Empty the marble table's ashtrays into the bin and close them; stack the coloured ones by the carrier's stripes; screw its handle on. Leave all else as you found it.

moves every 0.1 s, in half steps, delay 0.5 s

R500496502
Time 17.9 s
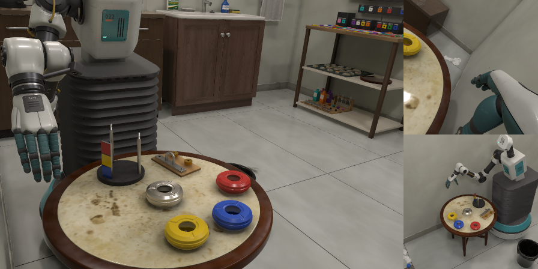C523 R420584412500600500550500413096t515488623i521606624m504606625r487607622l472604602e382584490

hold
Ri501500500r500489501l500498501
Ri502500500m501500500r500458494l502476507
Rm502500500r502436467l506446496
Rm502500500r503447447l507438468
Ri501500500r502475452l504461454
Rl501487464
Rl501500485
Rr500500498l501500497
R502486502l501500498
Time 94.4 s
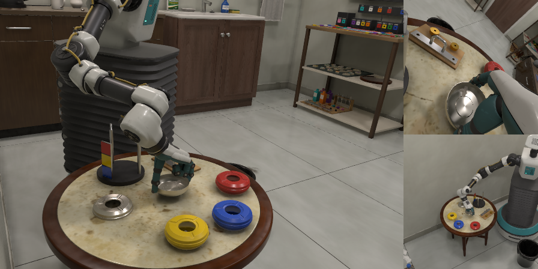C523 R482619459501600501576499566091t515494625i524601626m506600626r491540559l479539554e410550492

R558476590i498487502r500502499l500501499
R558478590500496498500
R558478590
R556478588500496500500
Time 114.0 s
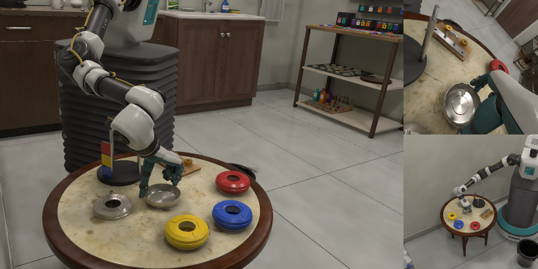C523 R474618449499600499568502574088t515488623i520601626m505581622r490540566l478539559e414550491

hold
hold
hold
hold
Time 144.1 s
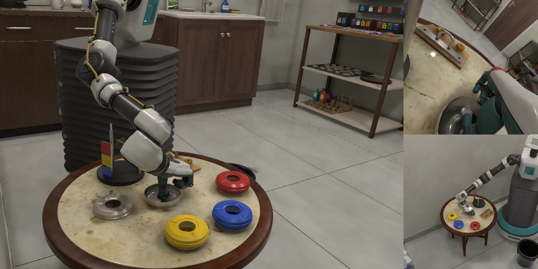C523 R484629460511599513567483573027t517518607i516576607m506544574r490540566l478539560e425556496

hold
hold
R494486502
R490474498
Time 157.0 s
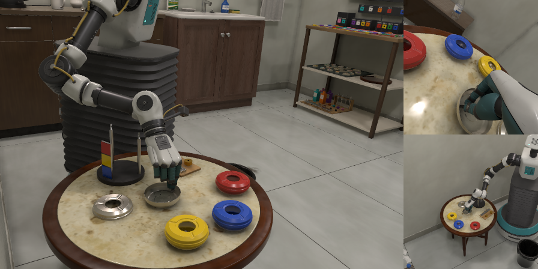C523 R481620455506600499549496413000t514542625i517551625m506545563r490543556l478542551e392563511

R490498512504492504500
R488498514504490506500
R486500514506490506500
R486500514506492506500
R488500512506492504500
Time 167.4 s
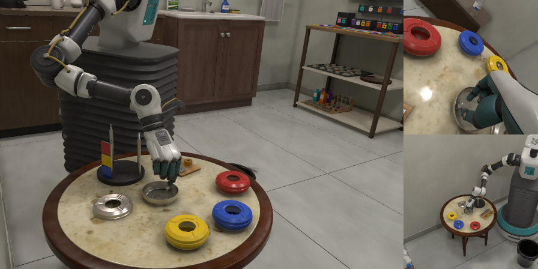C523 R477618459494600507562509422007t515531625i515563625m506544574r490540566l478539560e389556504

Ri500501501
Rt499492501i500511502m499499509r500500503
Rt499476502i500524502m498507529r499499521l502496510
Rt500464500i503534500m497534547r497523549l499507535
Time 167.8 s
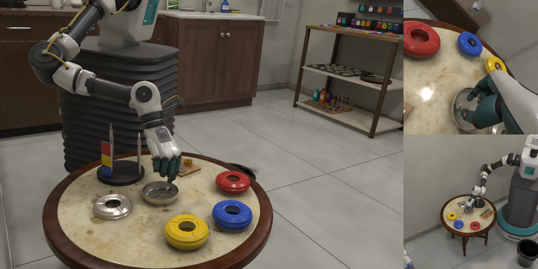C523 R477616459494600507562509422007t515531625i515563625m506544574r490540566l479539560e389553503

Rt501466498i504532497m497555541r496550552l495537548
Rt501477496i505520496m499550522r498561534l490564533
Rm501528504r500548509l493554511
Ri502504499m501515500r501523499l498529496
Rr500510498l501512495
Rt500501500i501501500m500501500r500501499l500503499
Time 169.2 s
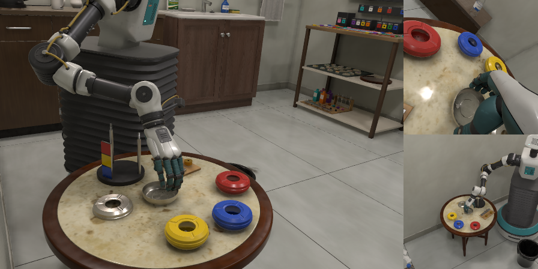C523 R477616459493600507562510422079t515499625i521593626m504595625r488595622l472592608e389554503

R500498502t500509500i500487500m500488500r500488500l500489500
R500496502500498502500t500510500i500487500m500488500r500487500l500495500
R498496500500498504500t500510500i500494500m500494500r500494500l500495500
Rt500506500i500495500m500494500r500494500
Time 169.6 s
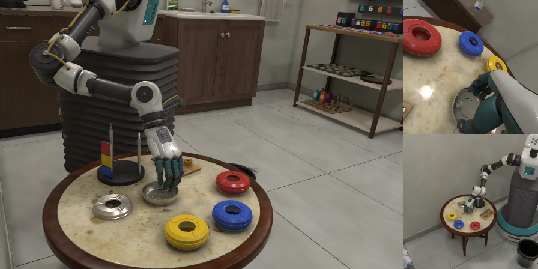C523 R477617459492599507563510423055t515511625i521582626m504582625r488583622l472579609e389554503

R500498502t500505500
R500498502500500502500t500502499i500497499m500498499
Rt500510497i500494498m500497499
R498496502500498502500t500502500i500499500m500500499
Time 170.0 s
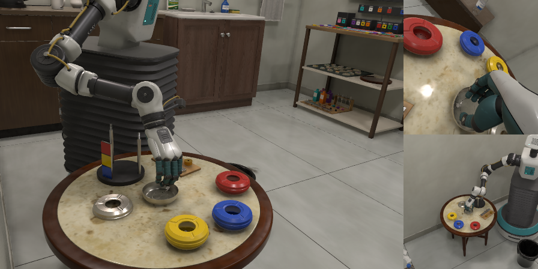C523 R477617459491599507563512424025t515525625i521565626m504565626r488566622l472567609e390555503

R498496502500498502500m500500501
R500496500500498502500i500503501m500501501
R500498500
R500500502
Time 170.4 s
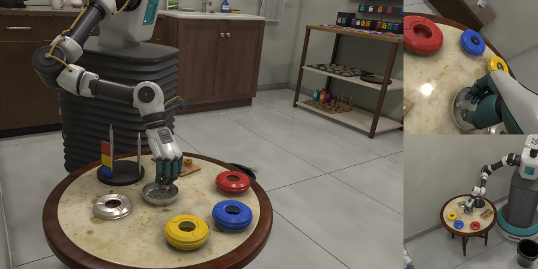C523 R477617459489599507564513424016t515530625i521562626m504561625r488562622l472564609e391556503

R498502502
R498502502
hold
R500500502
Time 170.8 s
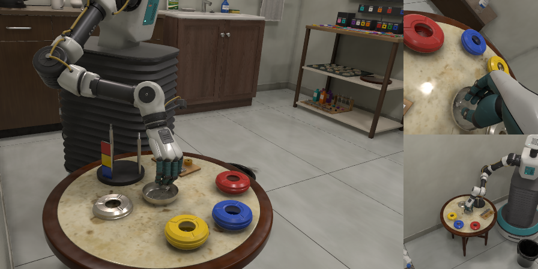C523 R477617459487599507564514425014t515532625i521561626m504561626r488562622l472564609e392556503

R500500502
R500502502
R498502502
R498502502
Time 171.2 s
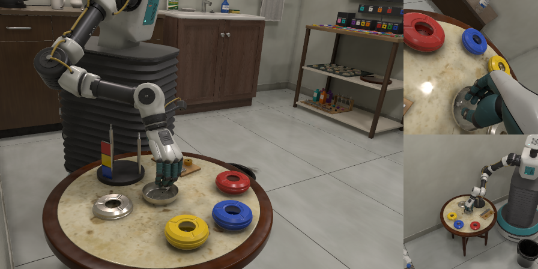C523 R477618459487599508564514425014t515532625i521561626m504561626r488562622l472564609e392557504

R500500502
R500500502
R500500500
hold
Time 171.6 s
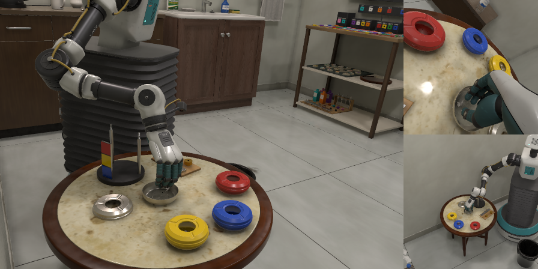C523 R477619459487599507564514425014t515532625i521561626m504561626r488562622l472564609e392558505

R500496502
hold
hold
R500506502494500498500
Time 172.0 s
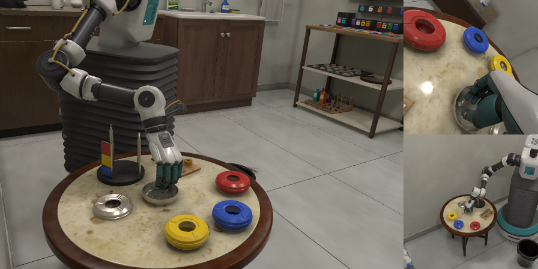C523 R477620459487599508564514425014t515532625i521561626m504561626r488562622l472564609e393559506

R500516504490500494500
R498520504492500494500
R498516504494500496500
R500512502
R500508502
hold
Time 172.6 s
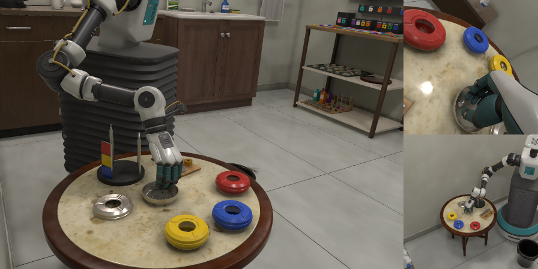C523 R477620459487599507564514425014t515532625i521561626m504561626r488562622l472564609e393560507

hold
Rt500506500i500495500m500494500r500494500l500495500
R498498502
Rt500506500i500494500m500494500r500494500l500494500
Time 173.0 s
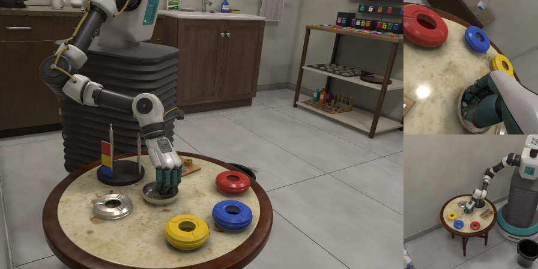C523 R477625459491600502565507424014t515532625i521561626m504561626r488562622l472564609e393564511

Rt500506500i500494500m500494500r500494499l500494500
Rt500505500i500494500m500494500r500494500l500494500
Rt500506499i500493499m500494499r500494500l501494500
Rt500506499i500493498m500494499r500495500l501494500
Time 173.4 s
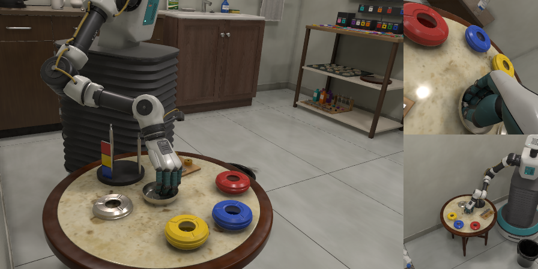C523 R477626459491600502565507424009t515535625i521559626m504559626r488559622l472561609e393564512

Ri500494498r500496500
R500498500i500496499
Rt501506498
R500496502500500498500t502514494i499492497m501496498
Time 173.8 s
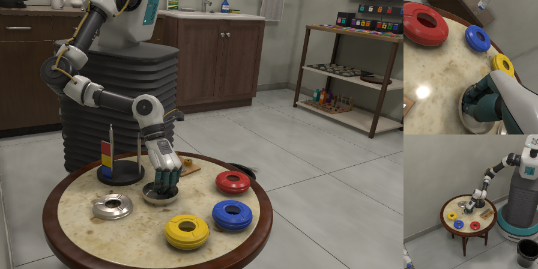C523 R477626459491600502565507424000t515540625i521554626m504552626r488553622l472555609e393564512

Rt503523490i498488495m501494497
Rt503523490i498487494
hold
hold
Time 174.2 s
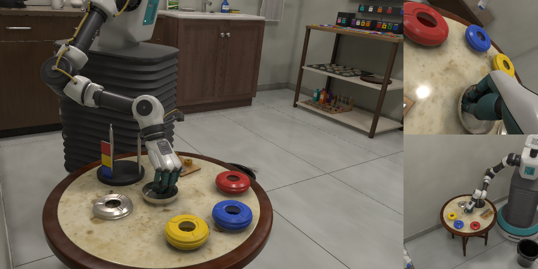C523 R477626459491600502565507424000t515542625i522550626m504548626r487547622l473549609e393564512

R498494496508500496500
R496492492516502490500
R494494488520502486500
R494496490522502486500
R496496490520504488500
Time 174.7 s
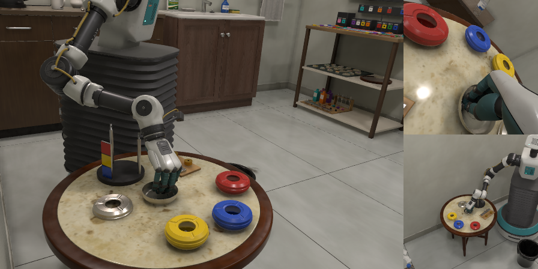C523 R477626459491600502565507424000t514545624i521551626m504548626r487547622l473549609e393564512

R496496492516504488500
R496498494512502488500t501502499i499498499m500502499r500504500l500504500
R496498498508502490500
R496498500508500492500t501504499i499496499
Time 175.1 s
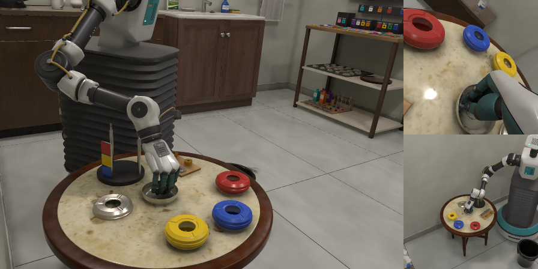C523 R477625458497599511565510424000t514545624i521551626m504548626r487547622l473549609e390558506

R498496500508500490500t501507498m500500499
R496496500510500490500t501503499i500497499m499500500
R496496500510500490500t501501499
R496496500510500490500i500498499
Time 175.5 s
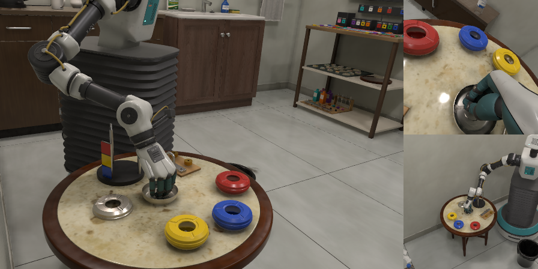C523 R477625457506597523564514425000t514545624i521551626m504548625r488548622l473550609e389552501

R496496500508502488500t501502499m501500500
R494496500508502486500
R494496500508500486500
R494496500506500486500m500499500
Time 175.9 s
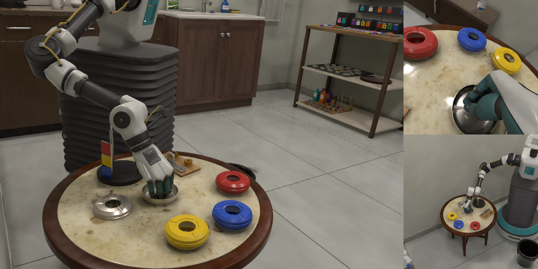C523 R476625456513595529565514425000t514544624i521552626m504550625r488549621l473553609e388548499

R494498500506500486500i501501500
R492498502506500486500
R492498502506500486500t501503499i501502500
R494498502t501502499
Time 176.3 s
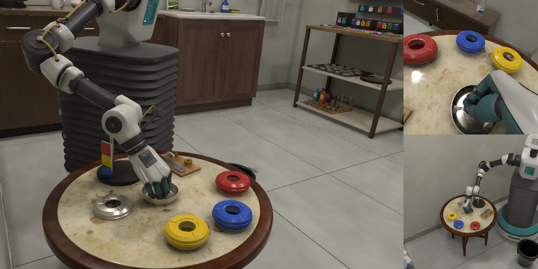C523 R476624456521592535566513426000t513541624i521549625m504550625r488549621l474553609e387544497

hold
hold
Rt500503499
Rt500504499
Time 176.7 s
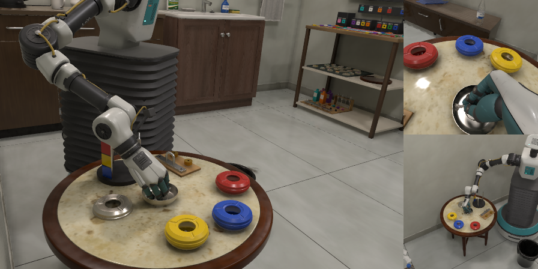C523 R476624455528588538567510426000t514541624i521549625m504550625r488549621l475552609e386540495

hold
hold
Rt501503499
hold
hold
hold
hold
hold
hold
hold
hold
hold
hold
hold
Rt500503499
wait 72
Rt500502499
hold
hold
Rt500503498
Rt500504498
Ri501504501
R498494504500502502500t500502500i501506502m500501500r500503501l497502500
R498486504498502506500t500496500i502509501m500506500r499507501l497506500
R502480508496504510500t500490500i501511500m500511501r500506500l497511501
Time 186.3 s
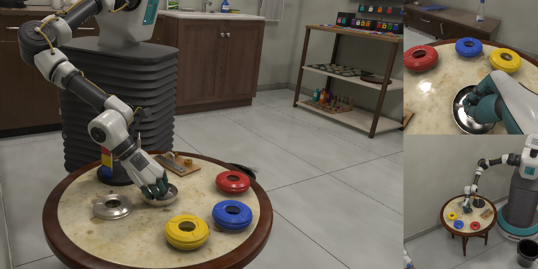C523 R475623455533586539567508426000t513541624i522549625m504549625r488549621l475552609e386539494

R506482510492506518500t500489500i500508499m500511501r500508499l499508500
R508486510488506522500t500492501i499508499m500506500r500507500l500506500
R508488508486508524500t501497501i499505500
R506490508486508522500i499502500
R504492508486510522500t501501500
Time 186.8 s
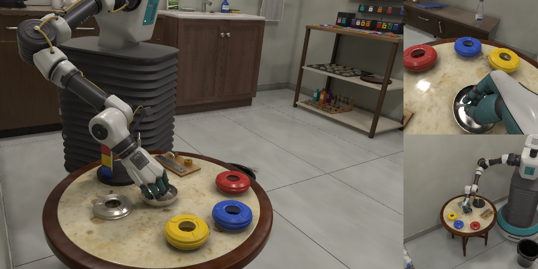C523 R475622455531587538566510425000t513540623i523554627m504552625r487554622l473556609e385538494

R506494508486508522500
R506494508484508520500i500499500
R506496506484508520500
R504496506486510518500t501501501i499499500m500501500
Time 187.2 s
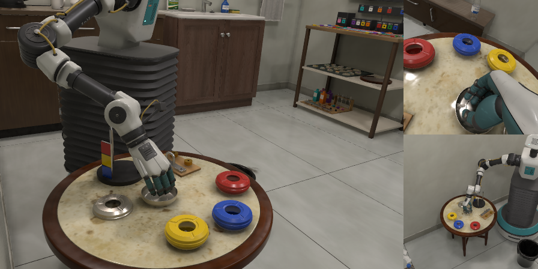C523 R476621456518594529560513421016t514530624i522563626m504561625r487561622l473564609e385540495

R504496506490506512500
R502496504496502506500
Rt500501500
hold
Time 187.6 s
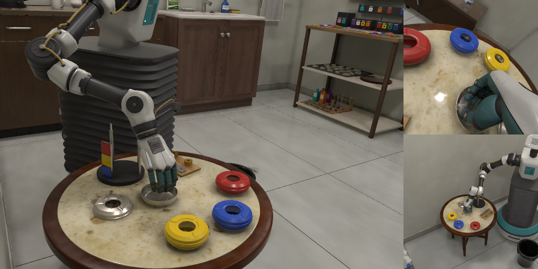C523 R477620457505598519553513416015t514531624i522562626m504560625r487562622l473564609e388550500

hold
hold
R498498502
R500506502496502502500
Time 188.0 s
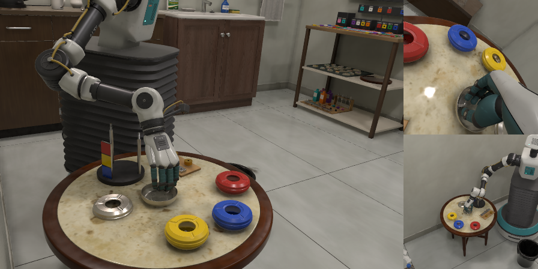C523 R478620457498599513549512414014t515532625i521561626m504561625r487562622l473564609e392558505

R502516502494502504500
R504518502
R502514502496500502500
R500508502
R498506502
hold
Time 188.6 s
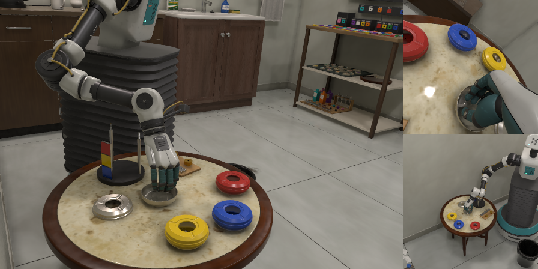C523 R478621457498599513548512413014t515532625i521561626m504561625r487562622l473564609e393560506

R500500502
hold
hold
hold
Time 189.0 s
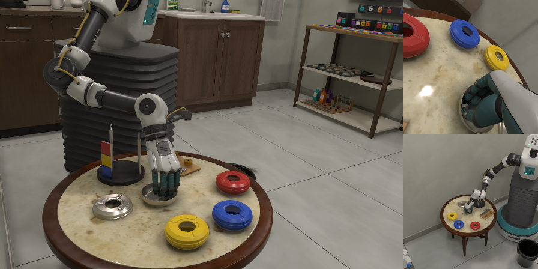C523 R478625457496599510548511413014t515532625i521561626m504561625r487562622l473564609e396565511

hold
R498496504t500506500i500494500m500495500r500495500l500495500
R498498506
R500498508t500506500i500494500m500495500r500494500l500494500
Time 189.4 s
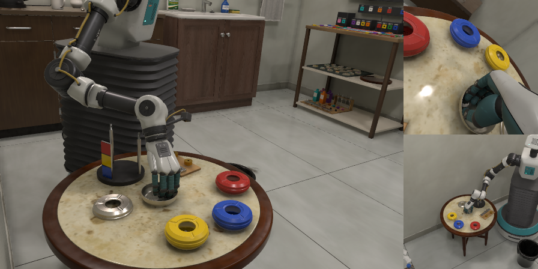C523 R478626457496599510548511413014t515533625i521561626m504561625r487562622l473564609e396565511

Rt500506500i500493500m500495500r500494500l500494500
R500498506t500505500i500499500m500495500r500494500l500494500
Rt500506499m500495500r500494500l500494500
Rt500506499m500495500r500494500l500494500
Rm500495500
Rt500503500i500498500m500499500
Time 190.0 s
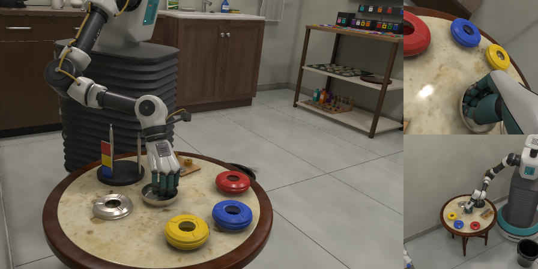C523 R478626458496599510548511413003t515538625i521555626m504557625r487557622l473559609e396566512

Rt502515494i500490497m501497498
Rt504528486i499482493m501493496
Rt505536479i498478490m501490494
hold
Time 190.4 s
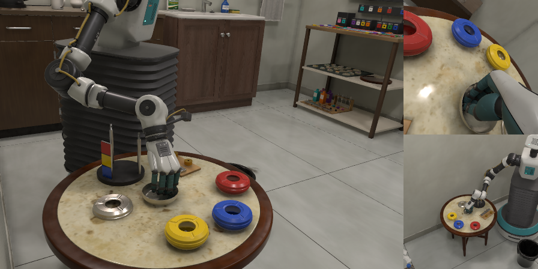C523 R478626459496599510548510413000t515543625i521554626m504551625r487550622l472552610e396566512

Ri496480490
Rt506530482
hold
hold
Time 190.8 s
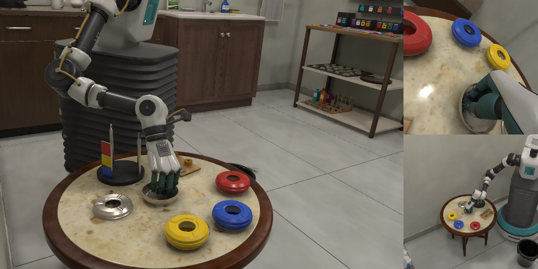C523 R478626459496599510548511413000t515547624i522552626m504550625r487547622l472549610e396566512

hold
hold
hold
hold
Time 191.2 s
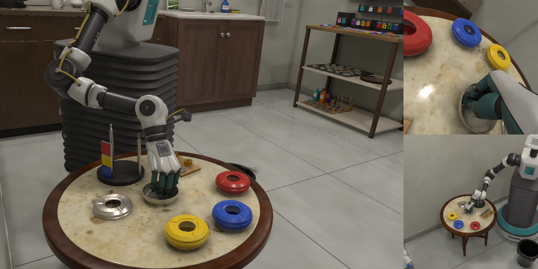C523 R478626459496599510548511413000t513550622i522551626m503550625r487547622l472549610e396566512

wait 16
R498494498504496496500
R496494498506492492500
R496494496508490490500
R496494498508490488500t506527484i497482491m502491495
R496492496508490488500t505520490i498486494m501493497
R496494498508490490500t503513494i498490496m501495498
R496492498508492492500t503517492i497488495m500493497
R496492498506494492500t504521489i496486493m501493496
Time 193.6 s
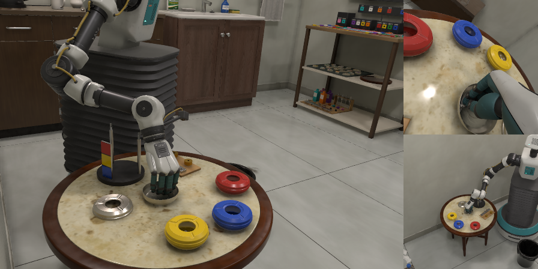C523 R478626458499599513551511415000t513550622i522551626m503550625r487547622l472549610e394563510

Rt502508497i498492497m500497498r500504500l500504500
Rt503510496i498491497m500496498
R500496502t503515493i498488495m501495497
Rt502508496i498491496m501497498
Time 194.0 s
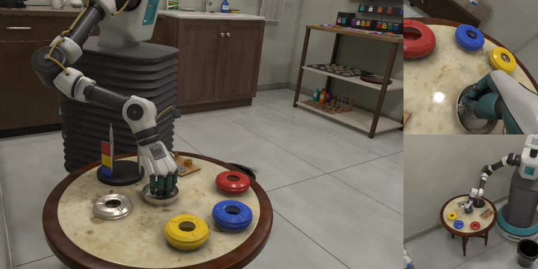C523 R478625457505598519558512420000t514550623i523552626m504550625r487547622l472549610e390557505

Rt501502498i498495498m500499499
Ri499496498
Rt500498500i499497499m500499500
R500494502500498500500t500498500i500498499m500500501
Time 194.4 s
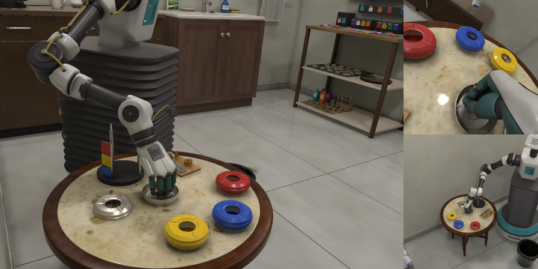C523 R477625457508597521560512421000t514549623i523553626m503550625r487550622l473553609e389553502

R500482504498496502500t500494501i500501501m499504501r500503500l499503500
R502468506494492504500t500486501i501509501m499509500r500508500l499508500
R504464508486482508500t500481501i501514501m498514500r501510499l500511500
R506468510482474510500t500485501i500514501m500512500l500508500
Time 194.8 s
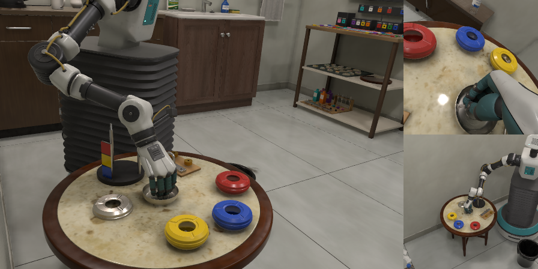C523 R477625457508597521560512421000t514548622i522553626m503550625r487551622l473553610e389553502

R506474512480474512500i499506499m501507500r500507500l500507500
R506478510482476510500m501503500l500504500
R504486508488484506500t501500500m501501500
R500492504m501500500
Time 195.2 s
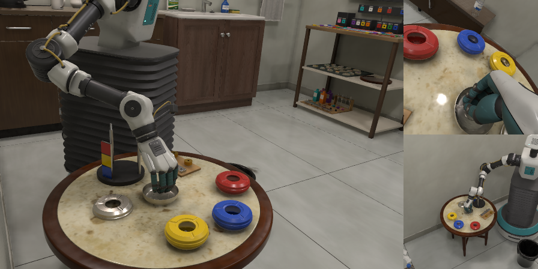C523 R478622457506598519562512423000t514543623i523555627m503553626r487554622l472556610e388551501

Ri499499500
Rt501501501
hold
Rt500499501i499502500m500499499
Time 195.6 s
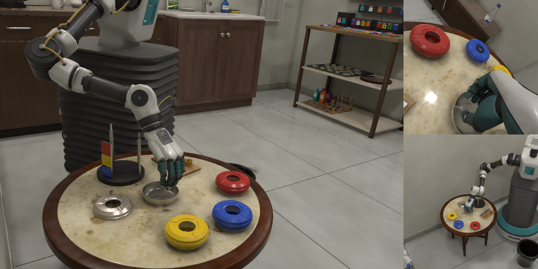C523 R479617459495600505575507435022t514528624i522565626m503565625r488564622l472567610e388550500

Rt500491502i499512502m500492494r500496497l500499499
Rt500476502i497527502m501479476r501482484l503487494
Rt500466500i495535499m502479459r502475465l506475479
Rt500468497i495529496m502488461r503480455l507474462
Rt500479496m501499474r502493462l502485461
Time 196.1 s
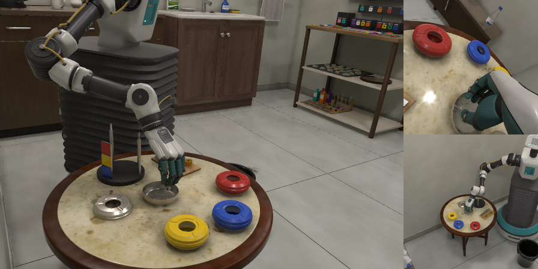C523 R479616459495600504576507435021t515529624i521565626m504565625r487564622l472567610e388550500

Rm500501488r500501480l501496472
Rm500500495l500501488
Rr500501497l500500495
Rt500504501i500496501m500500499r500500498l501501498
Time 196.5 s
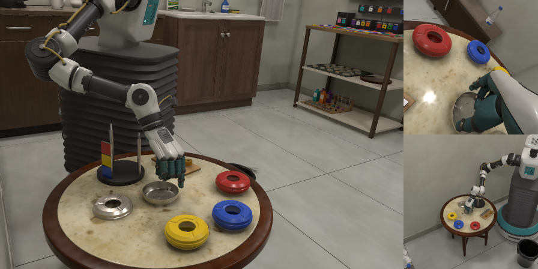C523 R479617459495600504576507435051t515503626i517595627m505543593r489542597l478548596e388550500

Rt500517502i500481502
hold
Rt500513501i500485501
Rt500509500i500488500
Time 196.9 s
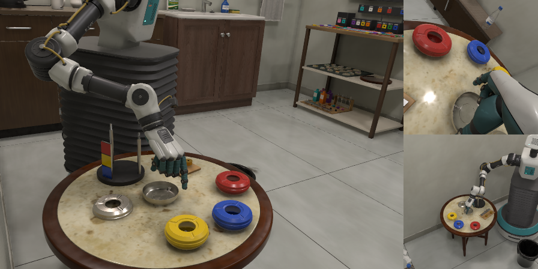C523 R479617459495600504576507435072t515488623i515606623m506543575r490540568l478539561e388550500

Rt500510499i500488500
Rt500510500i500489500
Rt500510500i500488500
Rt500510500i500488500
Rt500509500i500487500
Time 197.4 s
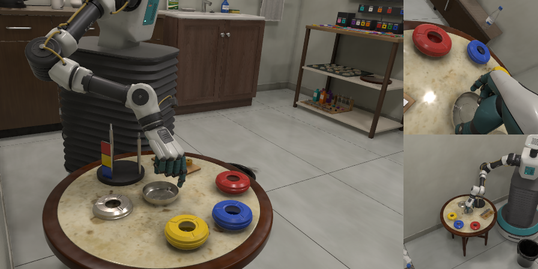C523 R479617459495600504576507435046t515504625i515587625m506543574r490540566l479539560e388550500

Rt500510500i500494500
Rt500511500i500495500
Rt500502499i500495499
Rt500501500i500498500
